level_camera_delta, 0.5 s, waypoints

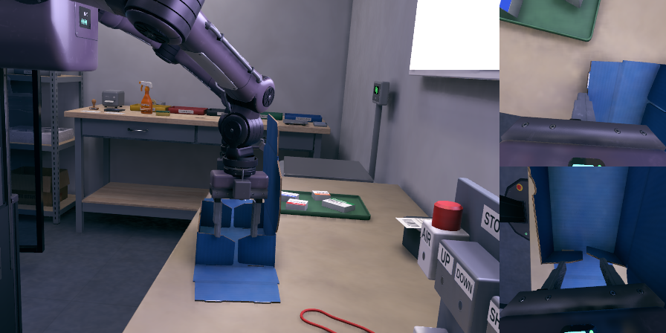R -10 328 960, -1 100 0, 98 1 19, 64. L -26 367 1356, 5 100 1, 6 1 -100, 0. Base. Camera 408, 1 20 98, 100 -6 0

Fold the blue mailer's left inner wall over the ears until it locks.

R500513499500501499501 L502478451474502489545 B500500500
